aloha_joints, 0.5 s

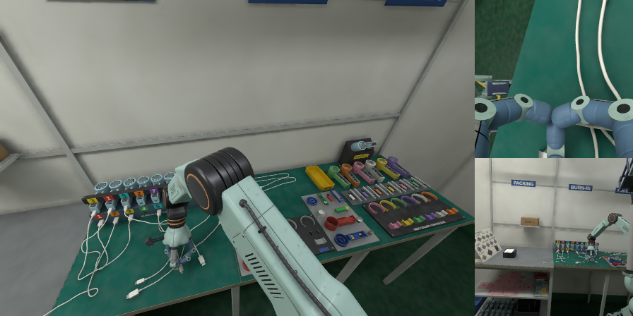R joints -15 47 85 20 65 29, 414 212 37, -46 23 -86, 77 -37 -52, 4, tips 0 -10 131, 6 3 128, -10 8 134. Torso joints 266. Base. Camera 50 169 731, 71 -38 -59, -47 -88 0
[-0.270, 0.822, 1.486, 0.348, 1.135, 0.508, 0.03, 0.000, -0.010, 0.131, 0.006, 0.003, 0.128, -0.010, 0.008, 0.134, 0.266, 0.000, 0.000, 0.000]

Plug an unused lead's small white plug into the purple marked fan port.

[-0.268, 0.817, 1.480, 0.346, 1.146, 0.511, 0.00, 0.000, -0.007, 0.130, 0.006, 0.004, 0.129, -0.004, 0.002, 0.128, 0.266, 0.000, 0.000, 0.000]
